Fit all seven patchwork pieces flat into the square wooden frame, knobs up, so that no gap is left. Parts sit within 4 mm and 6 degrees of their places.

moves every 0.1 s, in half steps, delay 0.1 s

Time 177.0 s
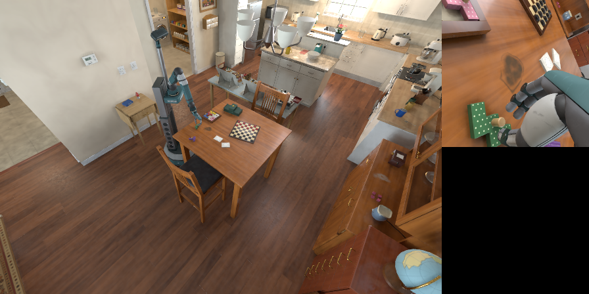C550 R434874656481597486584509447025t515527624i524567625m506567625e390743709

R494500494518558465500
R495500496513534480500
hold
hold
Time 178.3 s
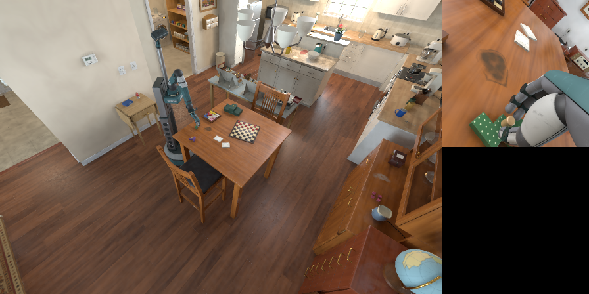C550 R434879657500600500561500421020t515530624i524565625m506565625e391746705

R500500500t500499500i500501500m500501500
Rt500504499i500499500m500498500
Rt500504500i500497500m500496500
hold
Ri500496500m500496500
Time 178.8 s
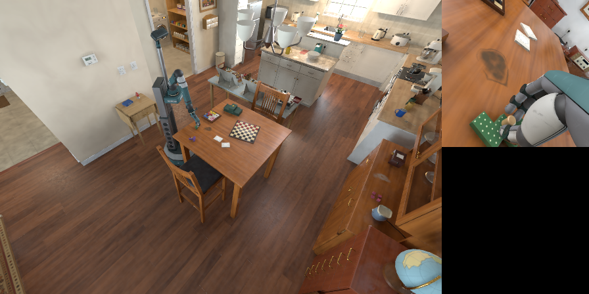C550 R434879657500600500561500421014t515533624i524563625m506562625e391746705

Rt500503500i500496500m500496500
Rt500504500i500496500m500496500
Ri500496500m500496500
Rt500499500i500496500m500498500
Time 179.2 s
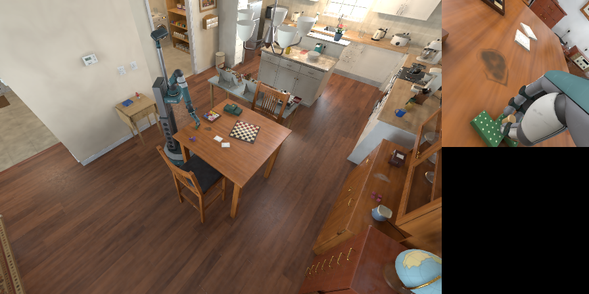C550 R434879657500600500561500421007t515536624i524559625m506558625e391746705

Rt500501500i499500500
R501494502t500506498i499500499m500499499
R505486504500498500500
R516470518500494500500i500498499m500498499
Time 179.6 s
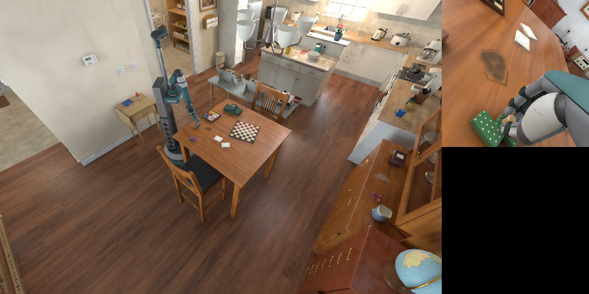C550 R434879657500600500561500421006t515537624i523558625m506557625e391746705

R533458536500488500500m500497499
R550456556500482500500
R565462572500478500500
R575468580502476499500
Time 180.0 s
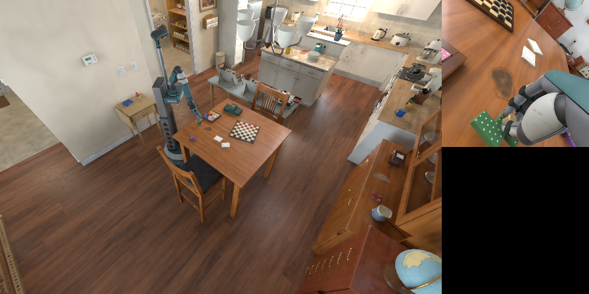C550 R442871665500600500569500428004t515538624i524558625m507557625e390741712

R577476584502476499500
R578482585502474499500
R578490585502476499500
R571500578502478499500
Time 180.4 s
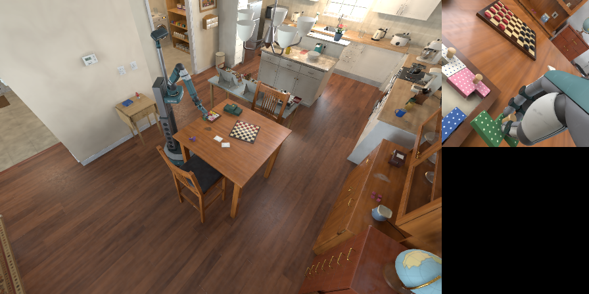C550 R457866681500600500581500441004t515538624i524558625m507557625e393738722

R562508567502482499500
R546510549502486499500
R528508532500492500500
R514504517
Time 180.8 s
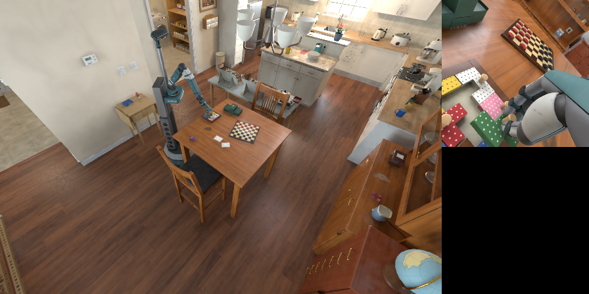C550 R468867693500600501587500451004t515538624i524558625m507557625e399740726

hold
R502500503499500498500
hold
R500500500500500500500
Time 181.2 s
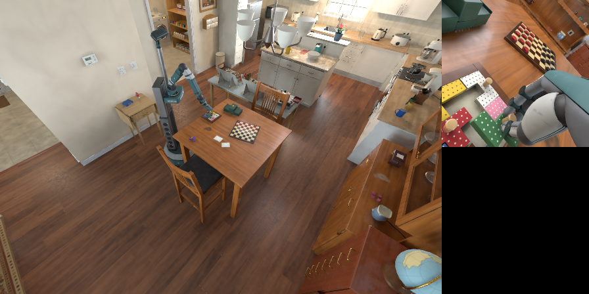C550 R469868694501600500588499452004t515538624i524558625m507557625e400740727

R500500500
R500502500
R498508501501502497500
R497516499501504494500
R496522498501506494500
R496524498501504494500
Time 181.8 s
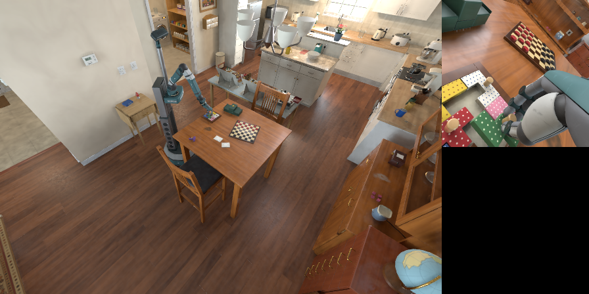C550 R469869694503600501587498451004t515538624i524558625m507557625e401741726

R497520499500502496500
R498516501
R498512501
R500512500
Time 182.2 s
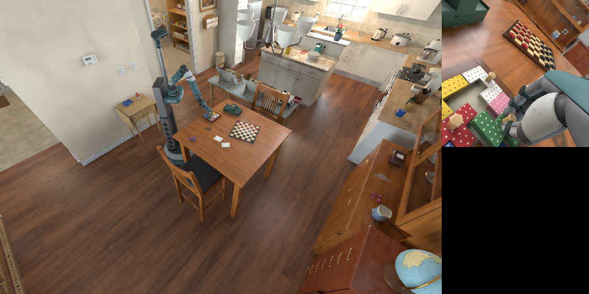C550 R469874694505600501586496449004t515538624i524558625m507557625e404744724

R500512500
R500514500
R501510502
R501506502
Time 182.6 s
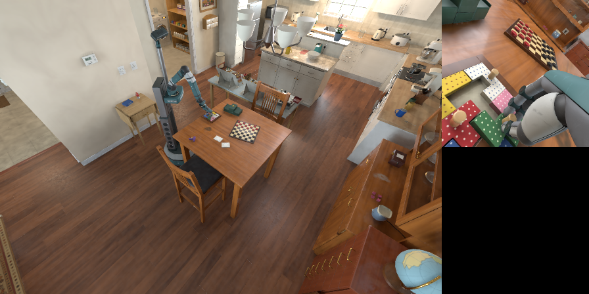C550 R469876694505600501586496449004t515538624i524558625m507556625e406745723

hold
R500502500
hold
hold
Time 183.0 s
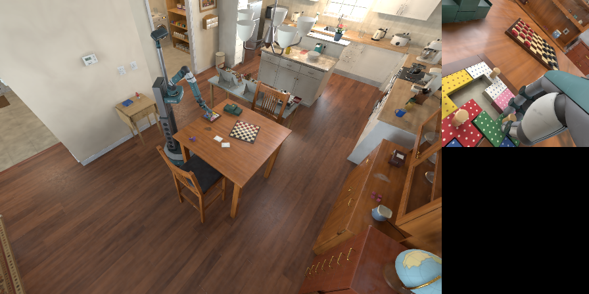C550 R469877694506600501586496449004t515538624i524558625m507556625e406746723

Rt501502500
Rt500501500i500499500m500499500
Rt500499500i500501500m500501500
Rt500497500i500504500m500504500
Rt500495500i500506500m500506500
Rt500493500i500507500m500509500
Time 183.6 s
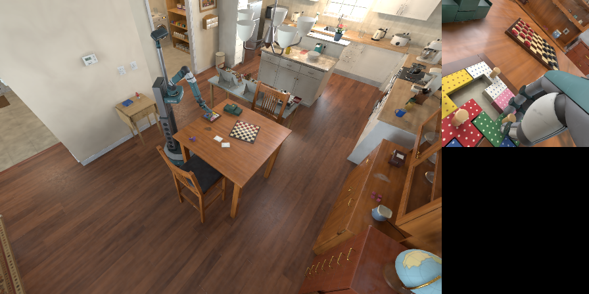C550 R469877694505600501586496449009t515535624i524561625m507558625e406746723

Ri500503500m500506500
hold
Rt500498500
hold
hold
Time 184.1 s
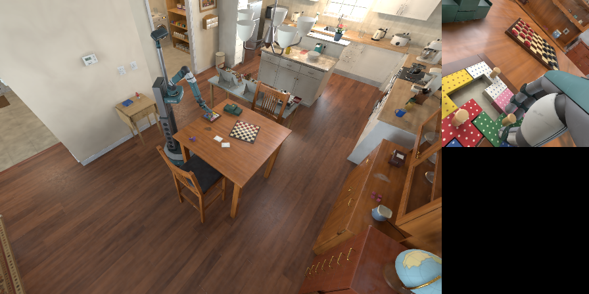C550 R469877694505600501586496449021t515529624i524565625m507566625e406746723

R500492500t500498500i500502500m500501500
R499482498
R491468487500504500500
R482460469501508502500
R471462440501514502500
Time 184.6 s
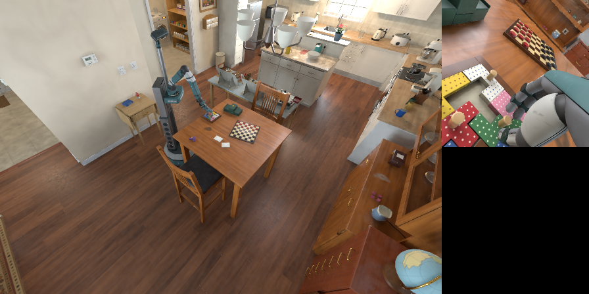C550 R468874693506600501585496448024t515527624i524567625m507566625e404744724

R460470414499520503500
R452480398498522501500
R448488393499524503500
R446492390499524503500
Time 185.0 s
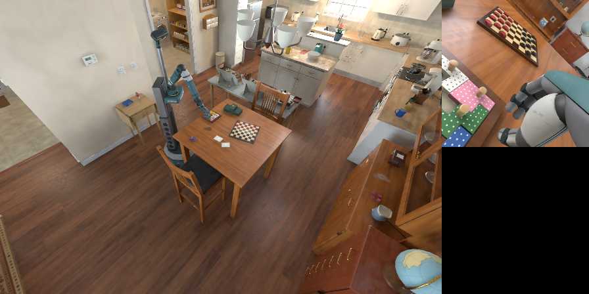C550 R461867678504600500578497438024t515527624i524567625m507566625e397741720

R445496388499524503500
R445500388498524501500
R443502389499522503500
R443504389499520503500
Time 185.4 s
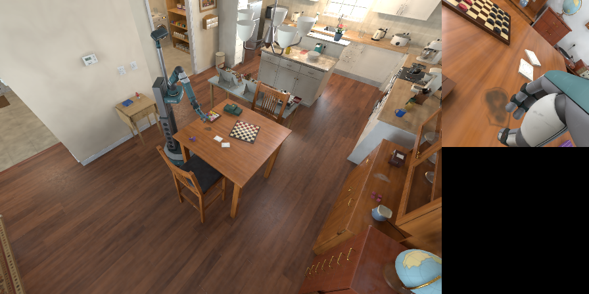C550 R450866656503600500566498425024t515527624i524567625m507566625e392742712

R443506389499520503500
R443508389498520501500
R443510389498520501500
R444512391499518503500
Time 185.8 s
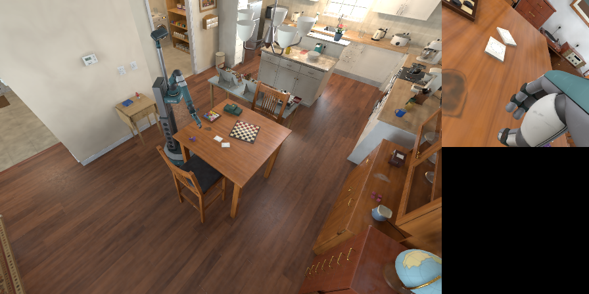C550 R439867634502600500554499416024t515527624i524567625m507566625e388747702

R445516395499516503500
R450520404498514501500
R456524416498512501500
R467522438500508500500
